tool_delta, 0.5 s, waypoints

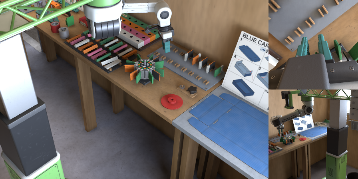R 159 1061 1555, 13 99 3, 25 -1 -97, 24. Base. Camera 1161, -1 65 76, 100 1 0

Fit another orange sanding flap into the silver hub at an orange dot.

R624487532508504452501 B500500500
